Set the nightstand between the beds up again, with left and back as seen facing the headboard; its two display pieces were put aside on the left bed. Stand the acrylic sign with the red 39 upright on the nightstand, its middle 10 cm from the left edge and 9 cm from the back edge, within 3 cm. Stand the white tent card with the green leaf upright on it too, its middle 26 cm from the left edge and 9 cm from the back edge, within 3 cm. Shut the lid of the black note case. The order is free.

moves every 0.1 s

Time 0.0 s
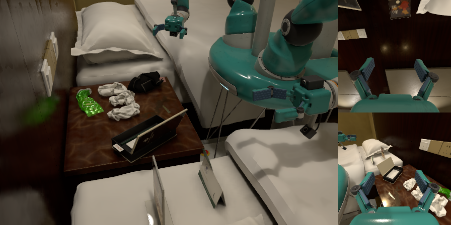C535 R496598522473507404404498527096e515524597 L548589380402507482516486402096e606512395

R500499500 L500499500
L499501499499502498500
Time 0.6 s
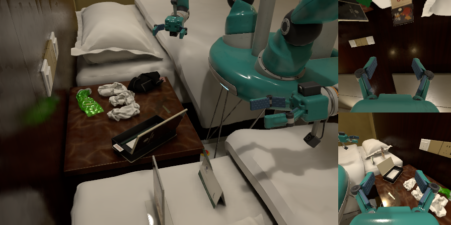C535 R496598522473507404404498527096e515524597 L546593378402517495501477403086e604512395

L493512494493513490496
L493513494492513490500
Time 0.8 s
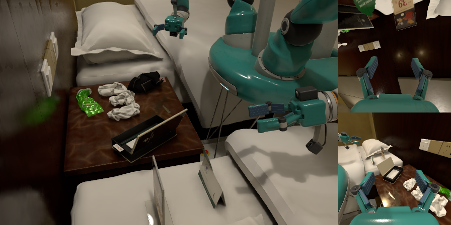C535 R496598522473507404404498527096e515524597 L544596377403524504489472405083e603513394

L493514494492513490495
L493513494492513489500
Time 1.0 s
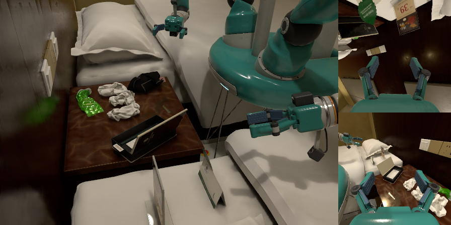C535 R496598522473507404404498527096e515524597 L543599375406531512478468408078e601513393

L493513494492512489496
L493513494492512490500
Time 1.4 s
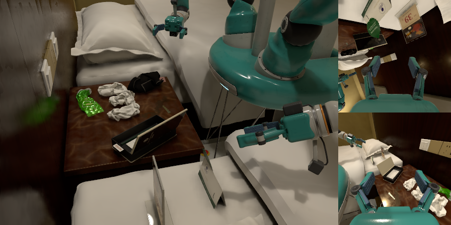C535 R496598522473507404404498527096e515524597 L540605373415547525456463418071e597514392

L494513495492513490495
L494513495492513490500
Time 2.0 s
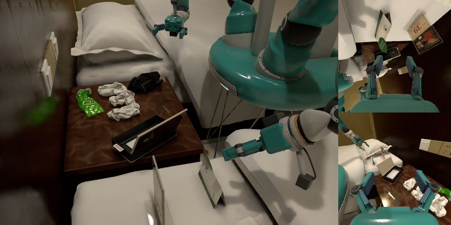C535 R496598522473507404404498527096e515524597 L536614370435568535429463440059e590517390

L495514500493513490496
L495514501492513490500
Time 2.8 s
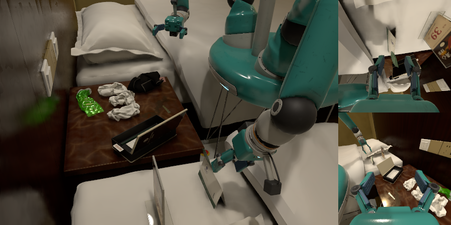C535 R496598522473507404404498527096e515524597 L532626372469588535406477476052e579520389

hold
hold
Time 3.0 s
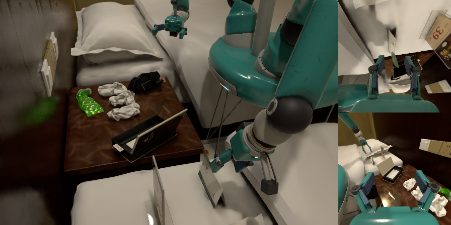C535 R496598522473507404404498527096e515524597 L532626372470588536405477477052e578520389

hold
hold
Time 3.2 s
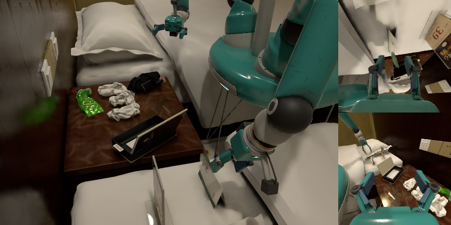C535 R496598522473507404404498527096e515524597 L532626372470588535405477477052e578520389

L501498500
hold
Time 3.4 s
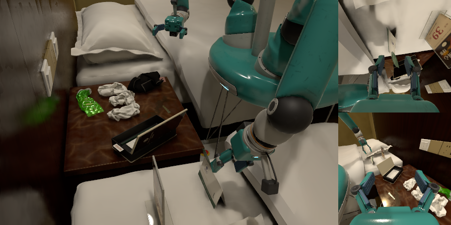C535 R496598522473507404404498527096e515524597 L532626372470588535406477477052e578520389

L501498500
hold
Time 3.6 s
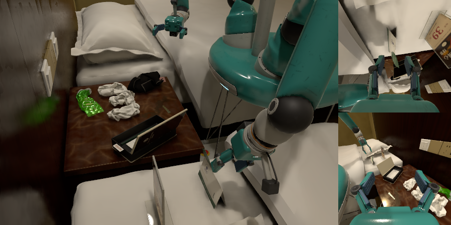C535 R496598522473507404404498527096e515524597 L532626372470588535406477477052e578520390

hold
L497508504500500500492
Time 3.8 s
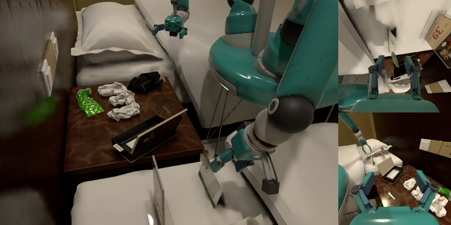C535 R496598522473507404404498527096e515524597 L532626372470589535406477477052e578520390

L493518508500500500485
L491525511
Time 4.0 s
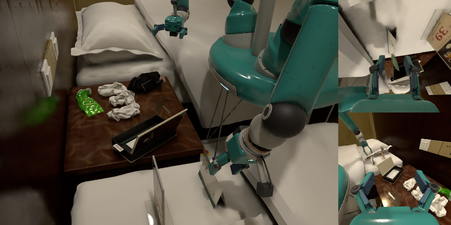C535 R496598522473507404404498527096e515524597 L530631374470588536405477477044e576522388

L492525511500500499483
L493522509
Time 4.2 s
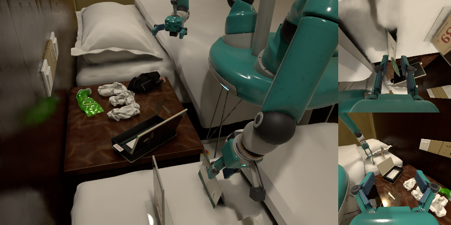C535 R496598522473507404404498527096e515524597 L529637377471589536405478477032e574525387

L494517507
L497509504
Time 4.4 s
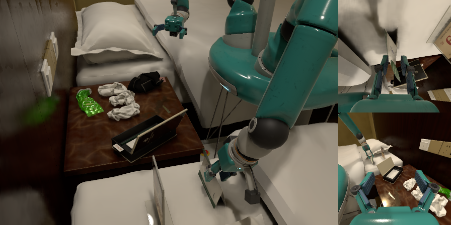C535 R496598522473507404404498527096e515524597 L528640378471589536405478477032e572528386

hold
hold
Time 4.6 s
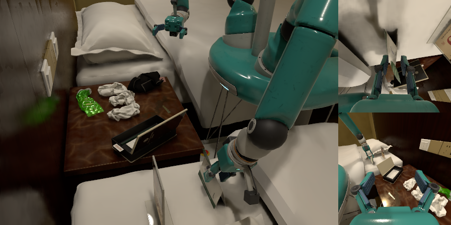C535 R496598522473507404404498527096e515524597 L528640378471589536405478477032e572528385

L501498500500499500468
hold
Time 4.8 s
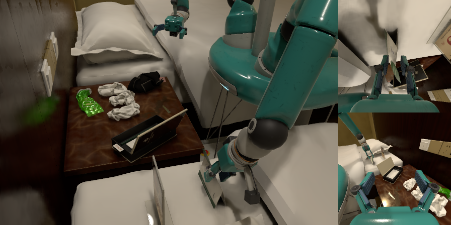C535 R496598522473507404404498527096e515524597 L528640378471589536405478476031e572528386

L500499500
hold
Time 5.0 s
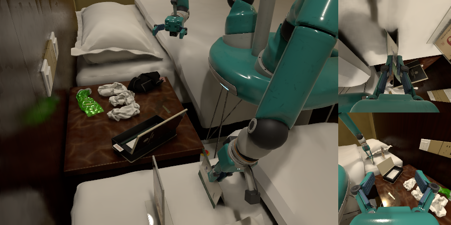C535 R496598522473507404404498527096e515524597 L528640378471589535405478476009e572528386

hold
hold
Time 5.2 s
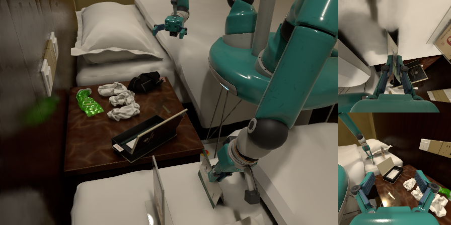C535 R496598522473507404404498527096e515524597 L528640378471589535405478476009e572528386

hold
hold
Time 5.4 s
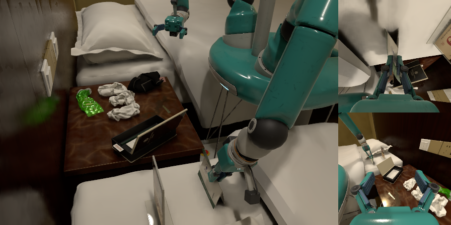C535 R496598522473507404404498527096e515524597 L528640378471589535405478476009e572528386

L500485501
L500469501
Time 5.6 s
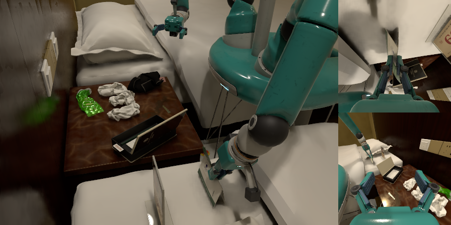C535 R496598522473507404404498527096e515524597 L528639378470589535405478476008e573526386

L498454502
L496448504
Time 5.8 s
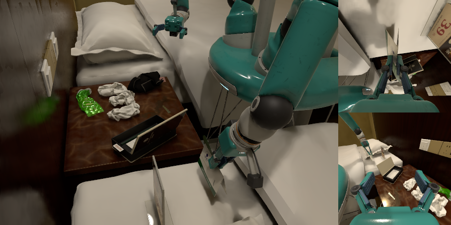C535 R496598522473507404404498527096e515524597 L527626379470589535406478476008e574520390

L491447509
L484452515
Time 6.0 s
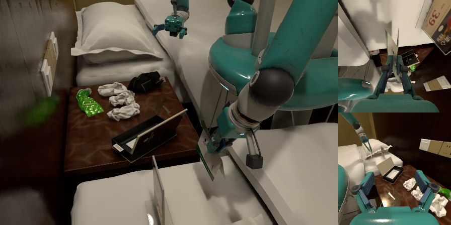C535 R496598522473507404404498527096e515524597 L525615381471589535405478476008e576513395

L473465524
L464480531
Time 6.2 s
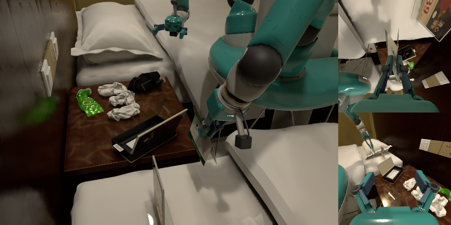C535 R496598522473507404404498527096e515524597 L518609387471589535405478476008e576509400

L459492536
L458497537500500501500
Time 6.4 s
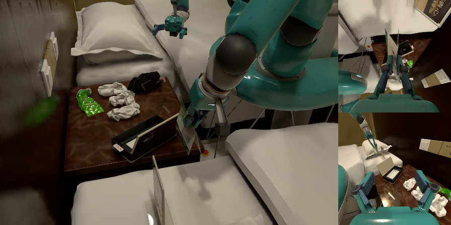C535 R496598522473507404404498527096e515524597 L509608395471589535405479476008e572508402

L459498537
L459499537
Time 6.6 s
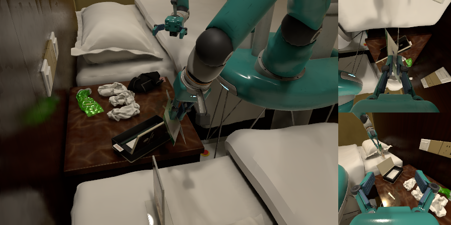C535 R496598522473507404404498527096e515524597 L501608403471589535405478476008e568508405

L458499537
L457499537
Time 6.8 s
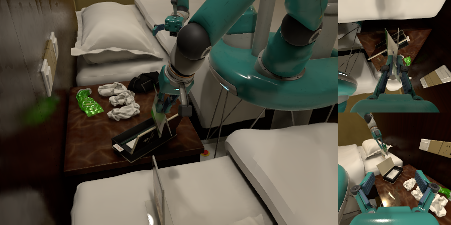C535 R496598522473507404404498527096e515524597 L492608411471589535405478476008e562508407

L458499537
L458499537
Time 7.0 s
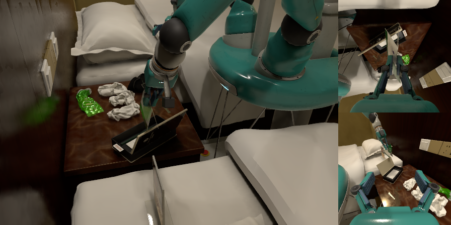C535 R496598522473507404404498527096e515524597 L483608419471589535405479476008e556510410

L458499537
L458499537
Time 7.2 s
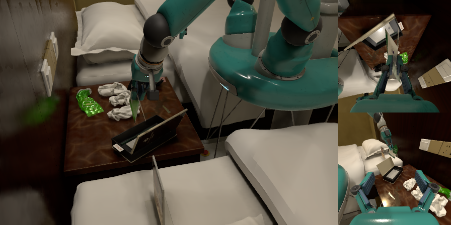C535 R496598522473507404404498527096e515524597 L474608427471589535405478476008e549512413

L458499537
L458499537
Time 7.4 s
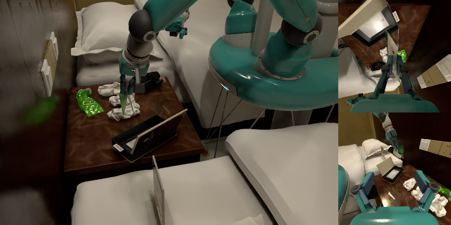C535 R496598522473507404404498527096e515524597 L467608433471589535405478476008e543514417

L458499537
L457500537
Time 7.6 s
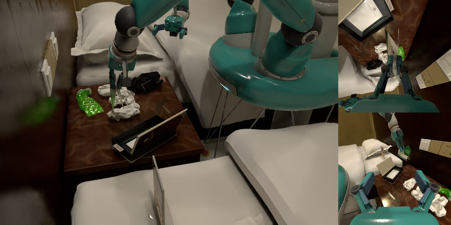C535 R496598522473507404404498527096e515524597 L456608443471589535405478476008e536517422

L457500537
L458502536
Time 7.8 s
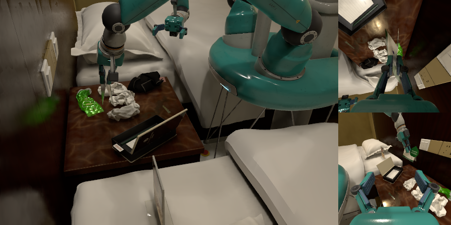C535 R496598522473507404404498527096e515524597 L447608452471589535405478476008e529522428

L460509535
L463519533
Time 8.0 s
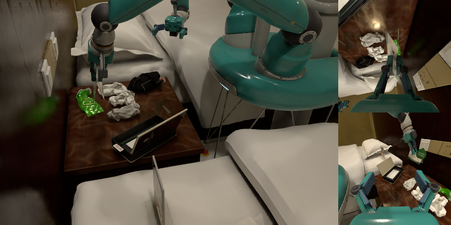C535 R496598522473507404404498527096e515524597 L438611459471589535405479476008e523528433

L470533527
L477543520
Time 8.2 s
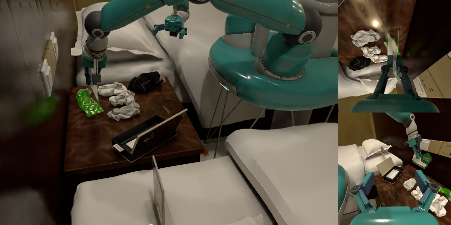C535 R496598522473507404404498527096e515524597 L433619465471589535405479476008e517537439

L484550513
L489552509
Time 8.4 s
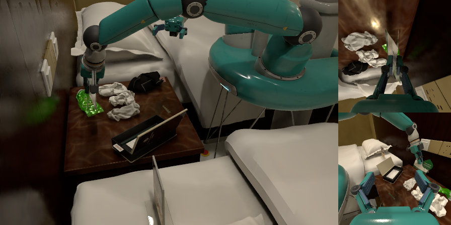C535 R496598522473507404404498527096e515524597 L430627467471589535405479476008e513547442

L492549505
L495543503500500501500
